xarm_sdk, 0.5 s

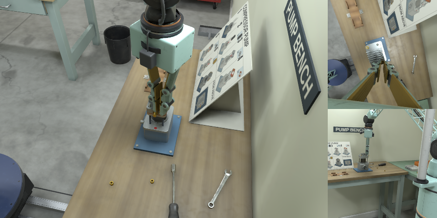R 927 125 187, 1 0 -100, 91 -41 1, 9. Base. Camera 1027 -374 725, -12 67 -74, 98 20 2
arm.set_servo_cartesian([927.0, 125.1, 187.2, 179.5, 0.0, 65.8])
arm.set_gripper_position(45)
base.move(0.0, 0.0, 0.0)

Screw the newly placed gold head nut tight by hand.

arm.set_servo_cartesian([934.3, 124.5, 187.2, 179.9, 0.2, 103.6])
arm.set_gripper_position(117)
